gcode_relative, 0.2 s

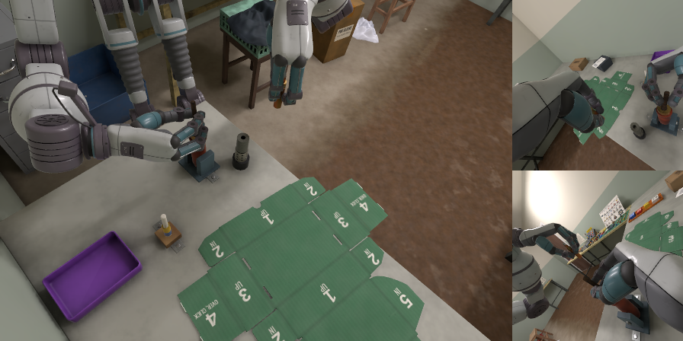R 560 -83 976, -38 90 -21, 92 39 0, 5, tips 21 42 153, 30 66 155, 5 70 154. L 628 63 1059, 4 -2 -100, -92 39 -5, 3, tips 21 -45 153, 30 -66 154, 5 -70 154. Base. Camera 999 -250 1491, -44 35 -83, 49 86 11

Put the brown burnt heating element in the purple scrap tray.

T1 G91 G1 X0.4 Y-1.5 Z19.9 A-0.3 B-0.1 C0.0 S0.0
T2 G91 G1 X0.0 Y0.0 Z0.0 A0.0 B0.0 C0.0 S0.0
